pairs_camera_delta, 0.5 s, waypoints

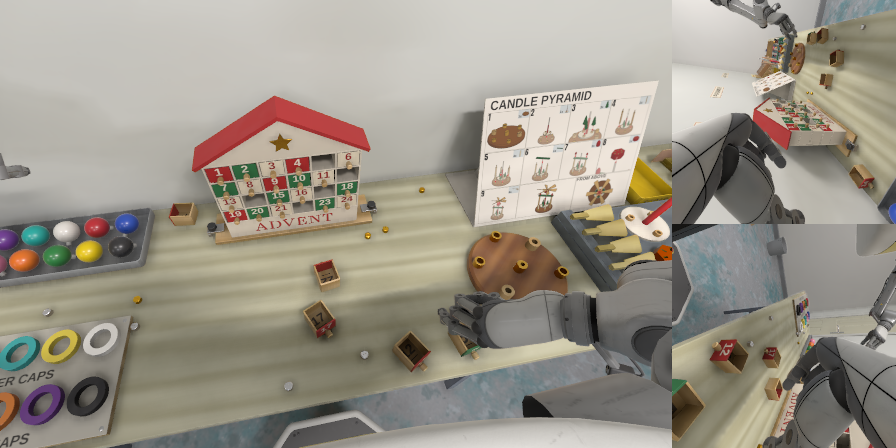R 214 138 542, -24 -9 97, -94 26 -21, 38, tips 12 13 134, 16 88 135, 7 47 80, -11 43 71. L -478 -71 454, -2 -12 99, -100 7 -2, 34, tips 13 -16 134, 16 -85 136, 7 -47 80, -11 -43 71. Base. Camera 660, 0 -60 -80

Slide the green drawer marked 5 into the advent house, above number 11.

R: position x=+47 y=+42 z=+9 rotation rx=-0.3 ry=-0.3 rz=-1.2 grip=+1 thumb thumb_x=+0 thumb_y=+0 thumb_z=+0 index index_x=+0 index_y=+0 index_z=+0 middle middle_x=+0 middle_y=+0 middle_z=+0 ring ring_x=+0 ring_y=+0 ring_z=+0 | L: position x=+0 y=+0 z=+0 grip=+1 thumb thumb_x=+0 thumb_y=+0 thumb_z=+0 middle middle_x=+0 middle_y=+0 middle_z=+0 ring ring_x=+0 ring_y=-1 ring_z=+0 | base forward=+0 left=+0 turn_left=+0.0
